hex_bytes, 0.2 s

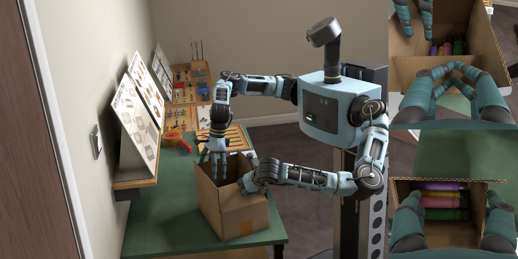R -14 759 1493, -22 97 -8, -35 0 94, 112, tips 19 -66 131, 19 67 131, -19 69 129, -19 -67 131. L 104 784 1376, -25 64 72, 94 0 33, 0, tips 19 6 129, 19 -4 130, -19 -5 130, -19 5 130. Base. Camera 1756, -4 37 93, 99 11 0

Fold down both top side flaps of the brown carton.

7E574187F8008008000138008008008008008008008008008008008007EC801886800800800FFF8017FA80C80080080080080E8088007F1807800800800
